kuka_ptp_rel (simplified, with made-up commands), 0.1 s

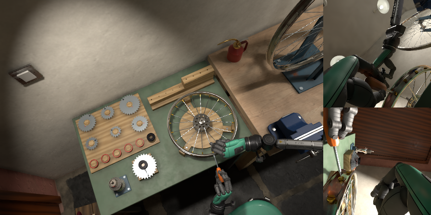R joints 51 47 -72 98 -25 9 25, 553 -23 148, 83 36 -42, -25 92 31, 0, tips 21 44 80, 18 46 124, 6 44 75, -10 40 66, -23 39 60. L joints 18 18 -61 58 28 82 -40, 442 12 56, 92 -32 24, 35 36 -86, 11, tips 16 -32 124, 24 -58 125, 7 -58 125, -10 -43 56, -22 -41 51. Torso joints 332. Base. Camera 387 207 1181, 39 -13 -91, -54 -83 -11

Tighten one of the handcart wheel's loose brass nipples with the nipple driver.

L: PTP_REL {A1 -0.15, A2 0.14, A3 0.12, A4 0.40, A5 -0.18, A6 -0.38, A7 -0.76}
L: GRIP(0.0)
